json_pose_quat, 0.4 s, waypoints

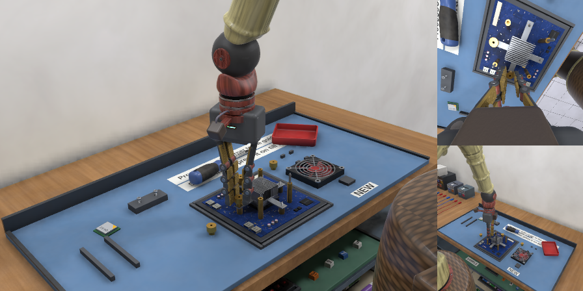R 459 188 68, 0 1 -100, -81 -59 -1, 16. Camera -304 622 596, 80 -41 -43, -48 -88 -4
{"arm": {"position": [0.459, 0.188, 0.068], "rotation": [0.004, -0.890, 0.455, 0.000], "gripper": 0.016}}

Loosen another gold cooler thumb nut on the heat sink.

{"arm": {"position": [0.461, 0.188, 0.068], "rotation": [0.001, -1.000, 0.013, -0.001], "gripper": 0.008}}
